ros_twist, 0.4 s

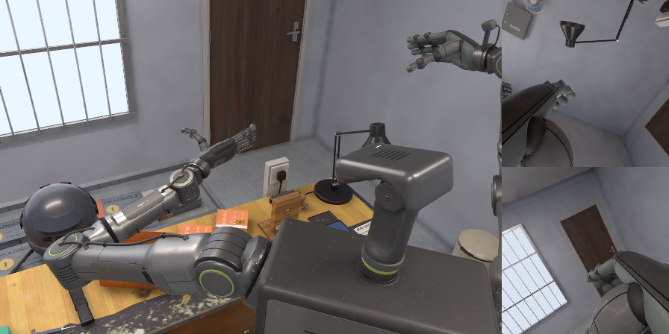R 700 -17 797, 4 91 -42, 99 3 16, 114, tips 18 -13 147, 25 124 148, 5 125 149, -15 125 145, -33 123 122. L 621 487 519, 82 40 40, -48 87 10, 114, tips 18 44 125, 25 -154 126, 5 -155 126, -15 -155 122, -37 -150 98. Camera -501 81 1195, 80 21 -57, 29 -96 5

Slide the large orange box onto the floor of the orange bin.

right_twist: {linear: {x: 0.000, y: 0.000, z: 0.000}, angular: {x: 0.00, y: 0.00, z: 0.00}}
right_gripper: {position: 0.114}
right_thumb: {thumb_x: 0.000, thumb_y: 0.000, thumb_z: 0.000}
right_index: {index_x: 0.000, index_y: 0.000, index_z: 0.000}
right_middle: {middle_x: 0.000, middle_y: 0.000, middle_z: 0.000}
right_ring: {ring_x: 0.000, ring_y: 0.000, ring_z: 0.000}
right_little: {little_x: 0.000, little_y: 0.000, little_z: 0.000}
left_twist: {linear: {x: -0.051, y: 0.086, z: -0.076}, angular: {x: -0.89, y: -0.07, z: 0.47}}
left_gripper: {position: 0.114}
left_thumb: {thumb_x: 0.000, thumb_y: 0.000, thumb_z: 0.000}
left_index: {index_x: 0.000, index_y: 0.000, index_z: 0.000}
left_middle: {middle_x: 0.000, middle_y: 0.000, middle_z: 0.000}
left_ring: {ring_x: 0.000, ring_y: 0.000, ring_z: 0.000}
left_little: {little_x: 0.000, little_y: 0.000, little_z: 0.000}
